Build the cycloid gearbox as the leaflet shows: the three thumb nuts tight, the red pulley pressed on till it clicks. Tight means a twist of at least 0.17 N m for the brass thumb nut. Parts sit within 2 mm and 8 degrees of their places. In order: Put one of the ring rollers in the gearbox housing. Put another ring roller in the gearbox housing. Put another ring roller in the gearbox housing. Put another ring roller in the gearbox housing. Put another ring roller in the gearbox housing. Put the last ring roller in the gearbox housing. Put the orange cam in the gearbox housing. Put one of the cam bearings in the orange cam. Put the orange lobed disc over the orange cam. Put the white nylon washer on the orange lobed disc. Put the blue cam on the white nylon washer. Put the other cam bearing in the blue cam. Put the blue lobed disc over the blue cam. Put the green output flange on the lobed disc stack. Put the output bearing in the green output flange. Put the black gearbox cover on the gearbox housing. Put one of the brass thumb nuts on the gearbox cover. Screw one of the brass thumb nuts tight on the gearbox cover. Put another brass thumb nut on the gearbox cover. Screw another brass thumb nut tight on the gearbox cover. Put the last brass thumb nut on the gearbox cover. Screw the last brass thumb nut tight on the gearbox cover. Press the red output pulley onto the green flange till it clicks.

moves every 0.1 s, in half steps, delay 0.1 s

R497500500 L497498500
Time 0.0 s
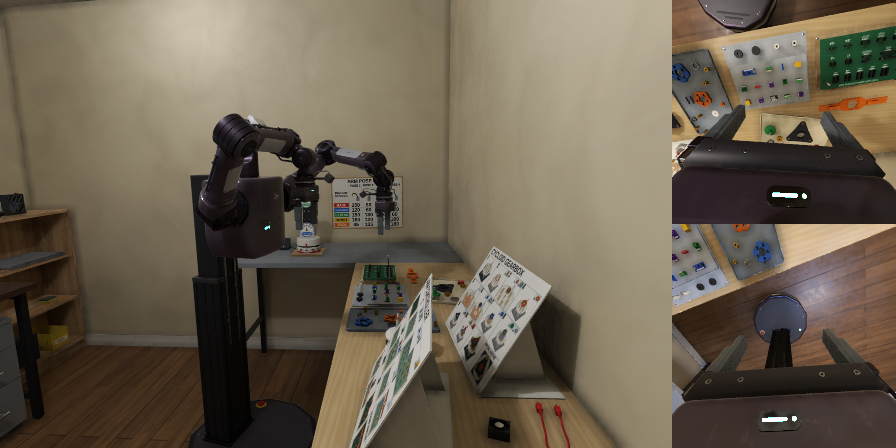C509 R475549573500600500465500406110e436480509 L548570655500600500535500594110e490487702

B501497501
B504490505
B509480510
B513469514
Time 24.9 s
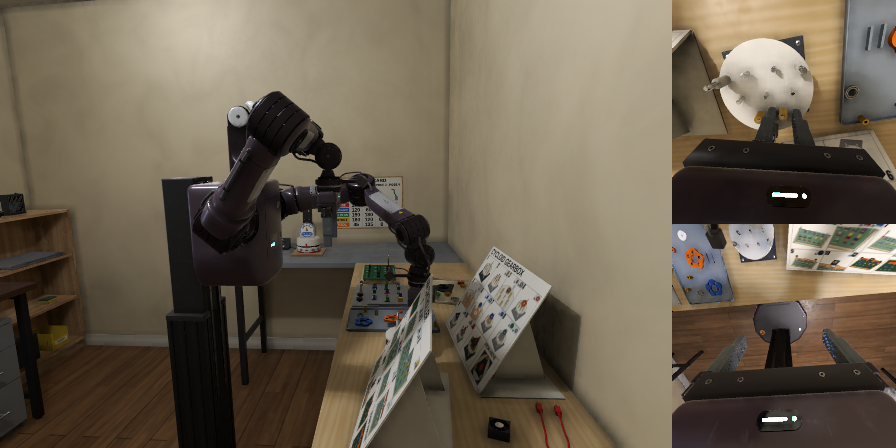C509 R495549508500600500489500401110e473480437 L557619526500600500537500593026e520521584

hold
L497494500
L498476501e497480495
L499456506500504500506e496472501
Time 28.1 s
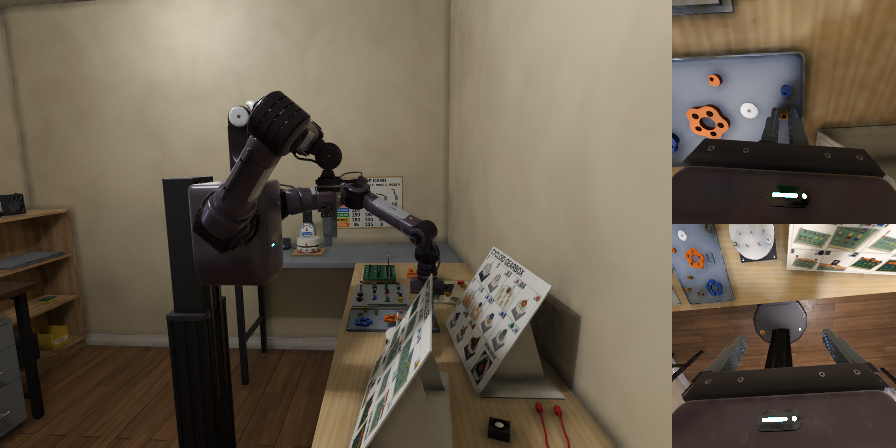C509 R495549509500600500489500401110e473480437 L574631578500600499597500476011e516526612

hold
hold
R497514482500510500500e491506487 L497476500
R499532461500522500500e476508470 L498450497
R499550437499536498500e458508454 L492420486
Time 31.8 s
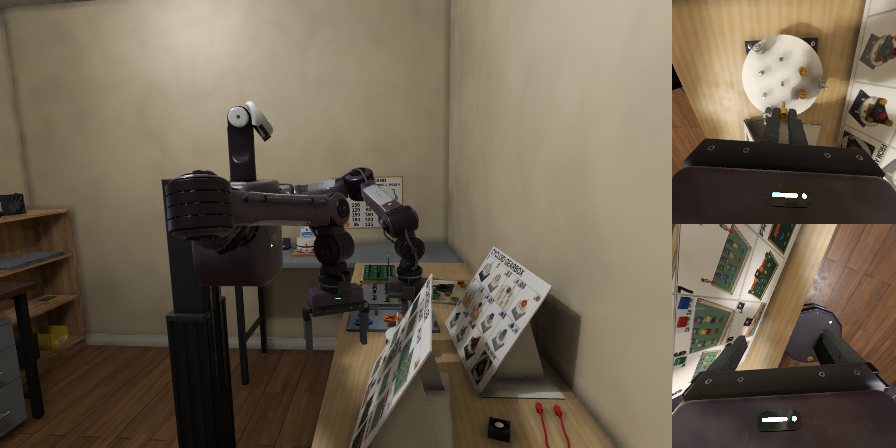C509 R497596453500600500405500470110e446513403 L547611513500600500597500476011e518516577

L497508502
L500508503
L500508503
L498510501
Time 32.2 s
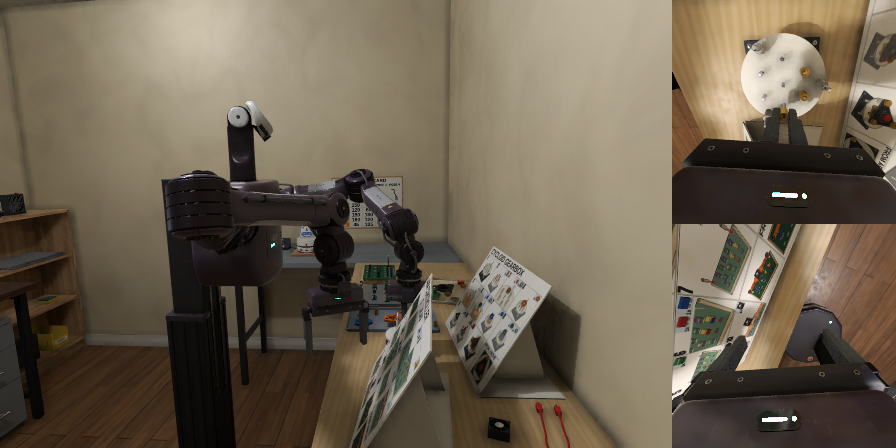C509 R497596453500600500405500470110e446513403 L547613513500600500597500476011e519517577

L498514501
L498520501
L497524500
L497516500
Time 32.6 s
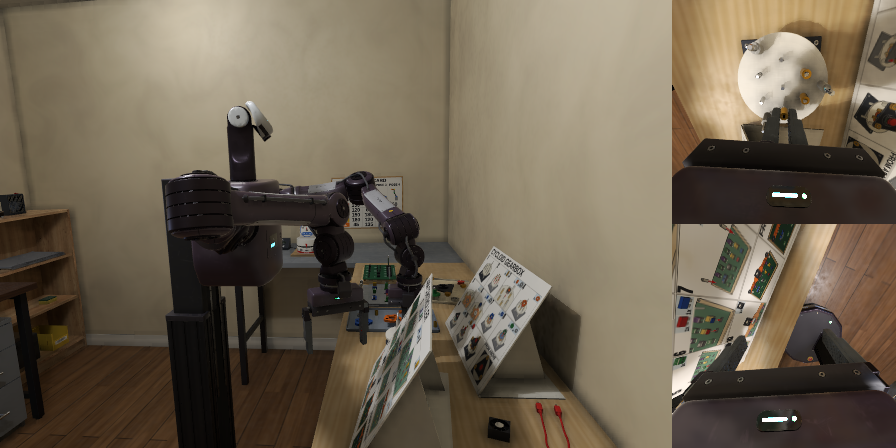C509 R497596453500600500405500470110e446513403 L547617513500600500597500476011e519519577

hold
hold
L497500500500502500514
L497500500500502500509
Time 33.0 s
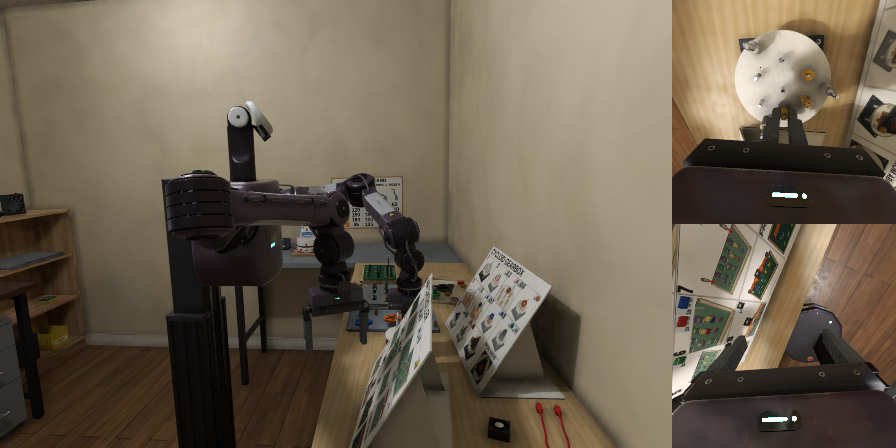C509 R497596453500600500405500470110e446513403 L547619513500600500597500476011e519520576

L497500500500500500500
hold
hold
L500498503
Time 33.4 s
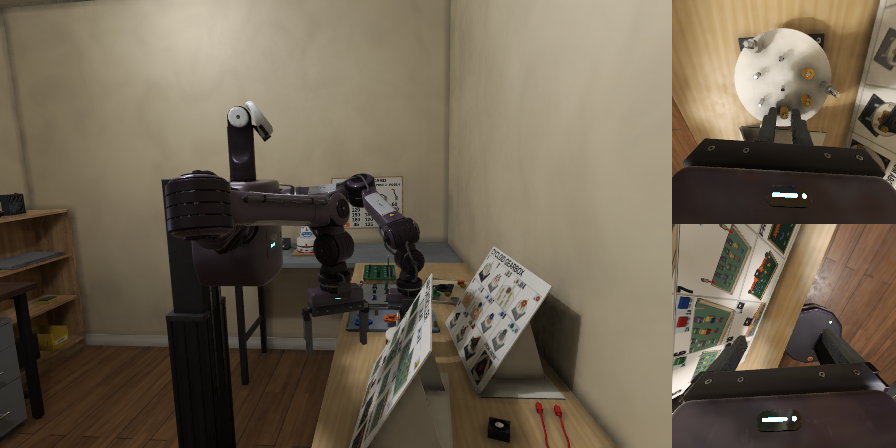C509 R497596453500600500405500470110e446513403 L547619512500600500597500476020e519521576

L498494504
L498476504
L497454507500500500506
L497434524
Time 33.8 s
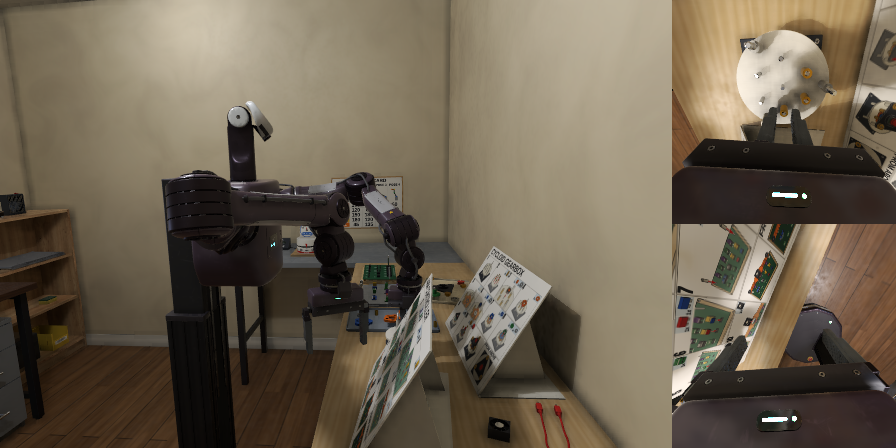C509 R497596453500600500405500470110e446513403 L547615513500600500597500476020e519519576

L498428548e494452546
L499452582
L498484607
L497506617
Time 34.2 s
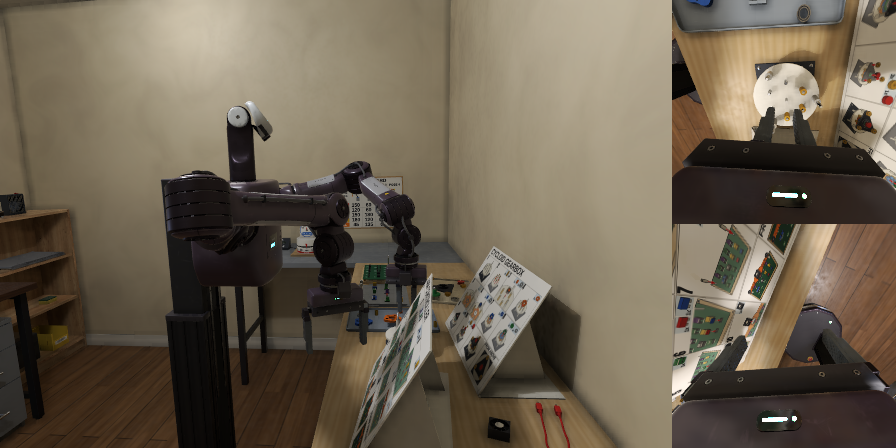C509 R497596453500600500405500470110e446513403 L547604526500600500597500476026e518511587

R500498503 L496516616
L488526611e479506588
L480532610e473506586
L472534608
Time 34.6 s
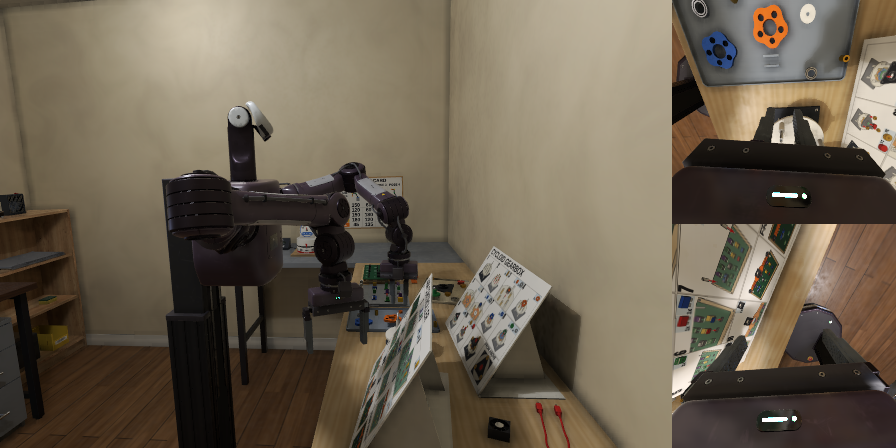C509 R497596453500600500405500470110e446513403 L545608551500600500597500476026e514511610

L465534606
L464534604
L465534603
L467530592e452514564
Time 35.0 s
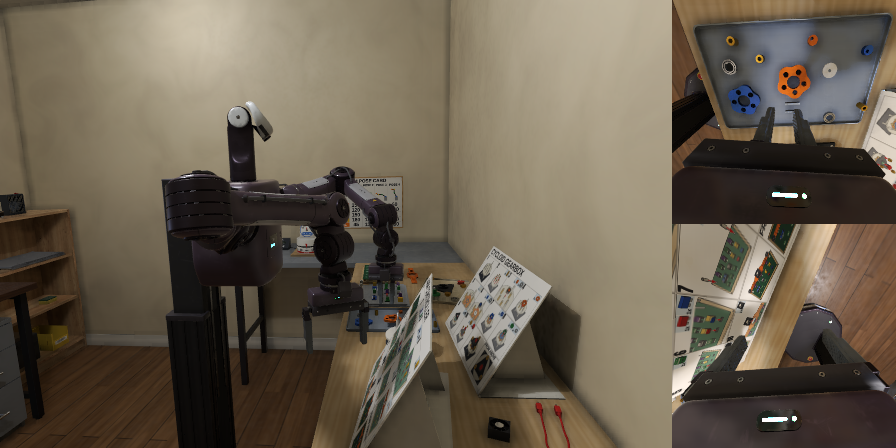C509 R497596453500600500405500470110e446513403 L538616574500600500597500476026e504515629

L471524577e455520554
L479516554e466528539
L485512535
L493504517
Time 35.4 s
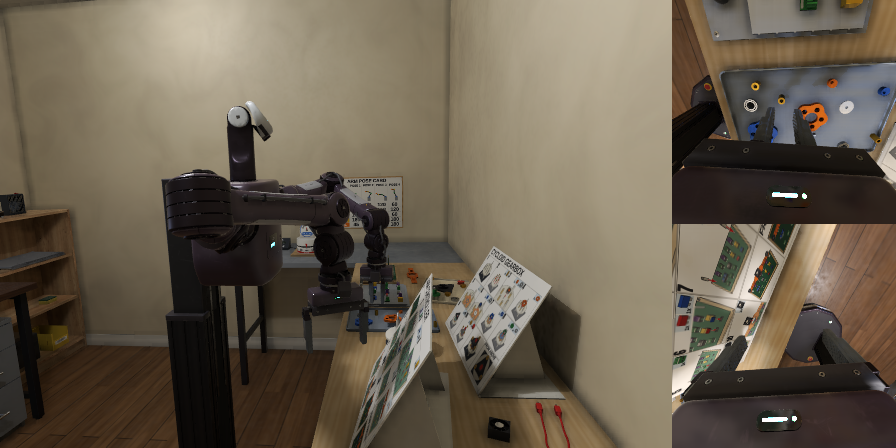C509 R497596454500600500405500470110e446513403 L532621590500600500597500476026e492521644

hold
hold
hold
hold
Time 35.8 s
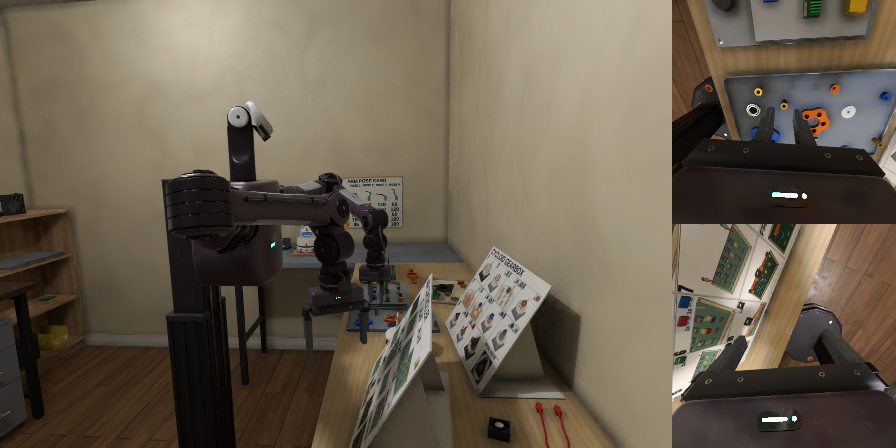C509 R497596453500600500405500470110e446513403 L532622590500600500597500476026e492521644

L498512501
L498524501e508518497
L498528501e508526497
L500528500e508520497
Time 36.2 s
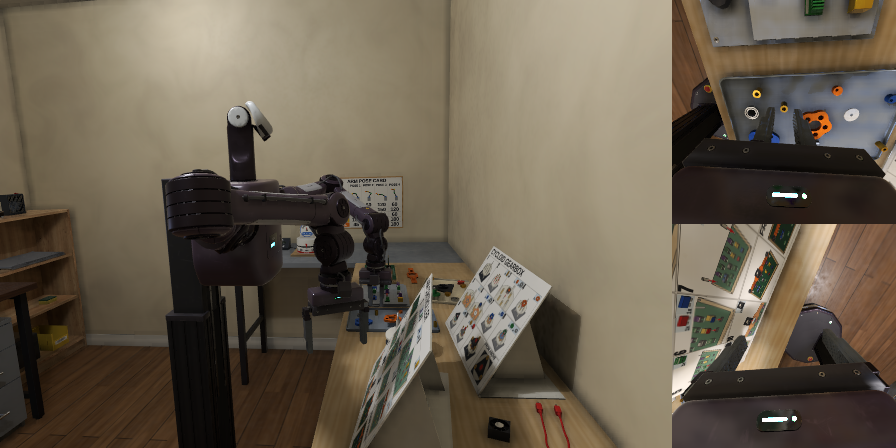C509 R497596453500600500405500470110e447512403 L532625590500600500597500476026e493522644

L497526500
L497520500499500498474
L497512500
hold
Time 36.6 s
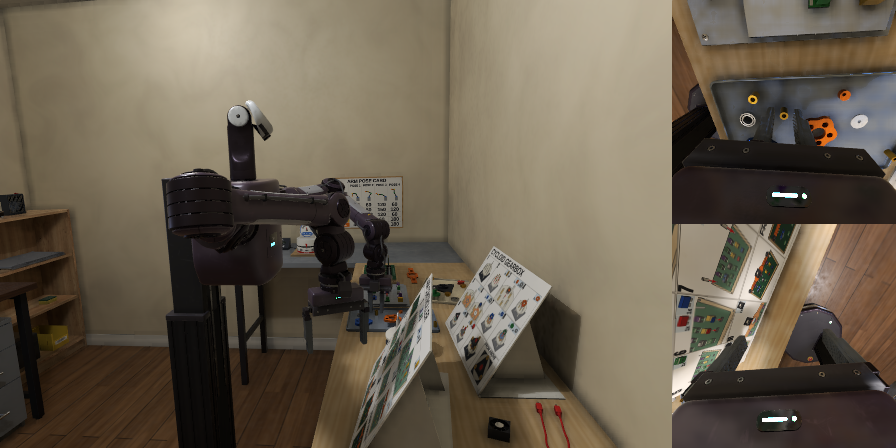C509 R497596453500600500405500470110e447512403 L532630590500600500597500476026e494526643

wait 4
L498500501
hold
hold
L498480501
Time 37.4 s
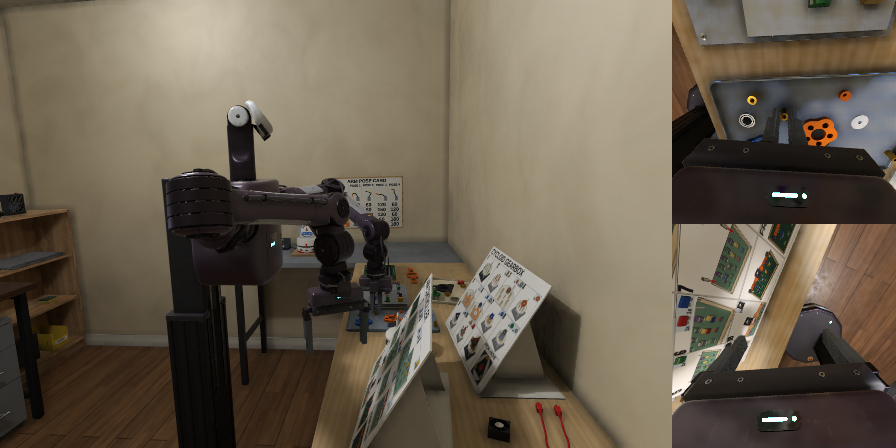C509 R497596453500600500405500470110e447512403 L532631590500600500597500476011e494526643

L499458498
L502434486500498500500
L505422469501494502500
L515438438501488502500
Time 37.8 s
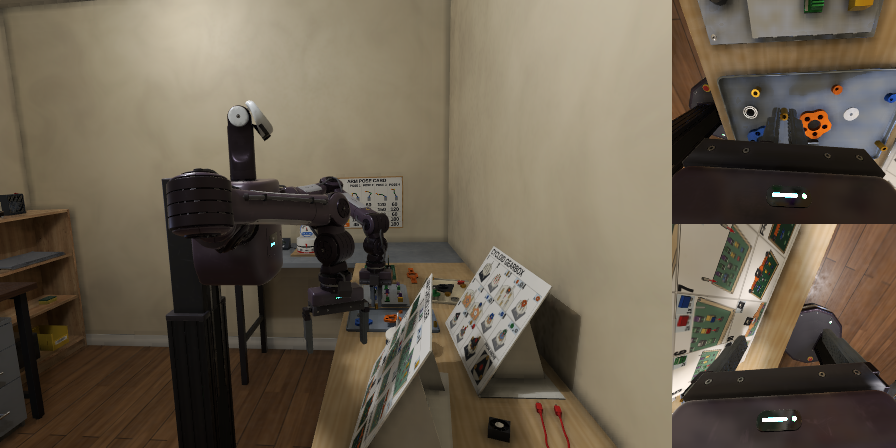C509 R497596454500600500405500470110e447512403 L532622589501600499597499476011e492524644

L522464411500484500500e562476432
L527476397500482500500e567476418
L528478394500480500500e561470410
L525480397500480500500e553474406
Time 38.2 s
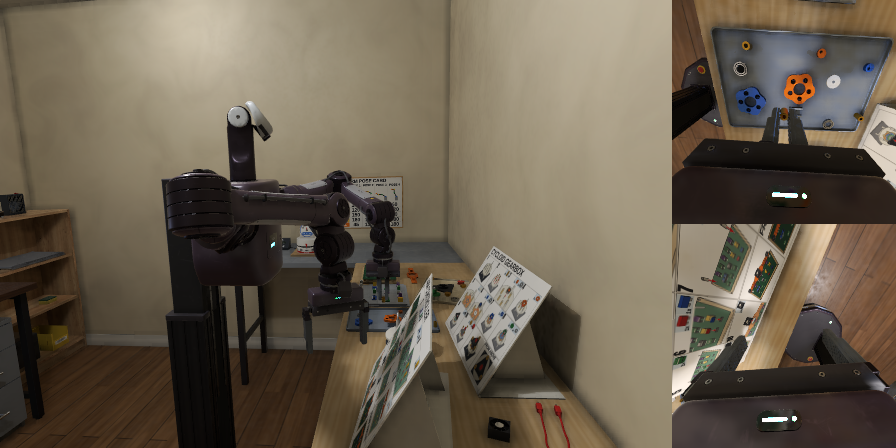C509 R497596453500600500405500470110e447512403 L537612572500600500599500487011e503518632

L524480399499480498500e544484407
L525478401499480498500e537490407
L525480404500482500500e529484403
L522484413498484501500e521486412
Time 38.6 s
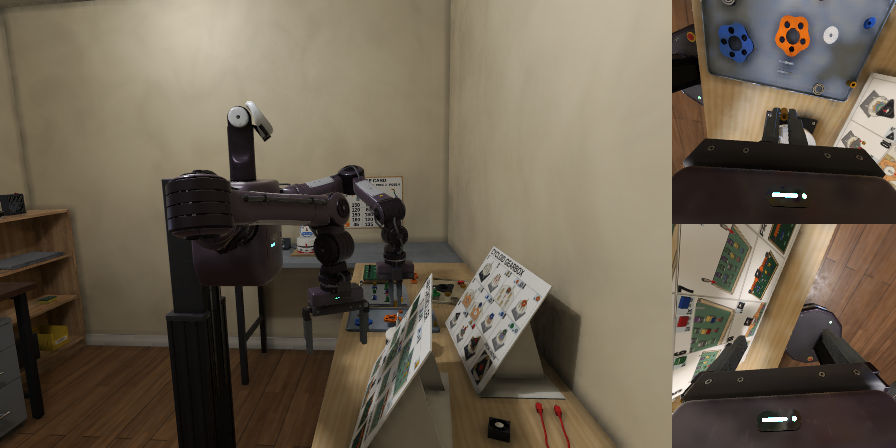C509 R497596453500600500405500470110e446512403 L544608549500600501600500503011e514513611

L519486430499488498500e513494429
L512488452499490498500
L506492471
L504496488
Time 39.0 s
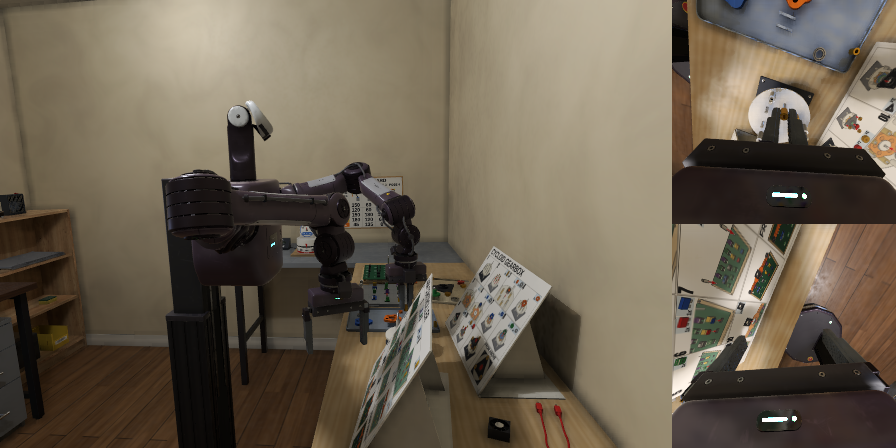C509 R497596453500600500405500470110e446512403 L548605533500600500599500513011e517511596

L500498497499498498500
hold
L497500502500500500500
L497502502
